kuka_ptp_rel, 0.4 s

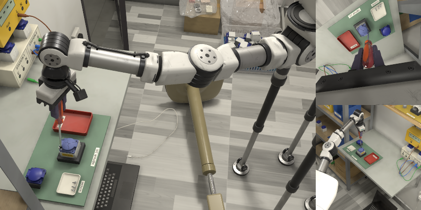R joints -16 100 76 32 -81 -96 25, 969 0 256, 17 -1 -99, 65 75 10, 22. Torso joints 680. Base. Camera 883 661 1066, -18 -59 -79, -96 29 0

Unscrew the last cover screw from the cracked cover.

PTP_REL {A1 -0.98, A2 -0.27, A3 -0.24, A4 1.81, A5 0.17, A6 0.52, A7 -47.06}
GRIP(0.0)
